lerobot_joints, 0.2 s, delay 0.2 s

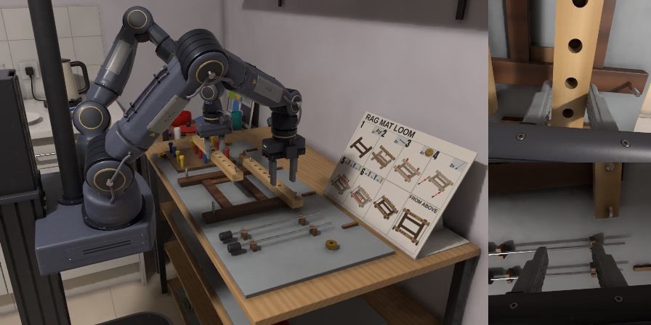R joints 10 36 18 89 -34 63 -67, 514 -220 144, 0 0 -100, 100 0 0, 50. L joints -7 34 11 107 -34 50 -49, 435 120 113, 0 0 -100, -100 0 0, 36. Torso joints 514. Base. Camera -19 -1185 645, 37 85 -38, 92 -40 -1
{"right_j1.pos": 9.9, "right_j2.pos": 36.0, "right_j3.pos": 17.7, "right_j4.pos": 89.1, "right_j5.pos": -34.5, "right_j6.pos": 62.7, "right_j7.pos": -67.2, "right_grip.pos": 45, "left_j1.pos": -6.8, "left_j2.pos": 34.2, "left_j3.pos": 10.9, "left_j4.pos": 107.1, "left_j5.pos": -34.1, "left_j6.pos": 50.2, "left_j7.pos": -49.4, "left_grip.pos": 32, "t1.pos": 514.5, "forward.pos": 0.0, "left.pos": 0.0, "turn_left.pos": 0.0}

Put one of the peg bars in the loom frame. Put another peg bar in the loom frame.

{"right_j1.pos": 9.8, "right_j2.pos": 36.1, "right_j3.pos": 17.7, "right_j4.pos": 89.0, "right_j5.pos": -34.5, "right_j6.pos": 62.7, "right_j7.pos": -67.1, "right_grip.pos": 45, "left_j1.pos": -10.1, "left_j2.pos": 32.5, "left_j3.pos": 11.4, "left_j4.pos": 111.8, "left_j5.pos": -34.1, "left_j6.pos": 48.7, "left_j7.pos": -44.6, "left_grip.pos": 24, "t1.pos": 514.5, "forward.pos": 0.0, "left.pos": 0.0, "turn_left.pos": 0.0}
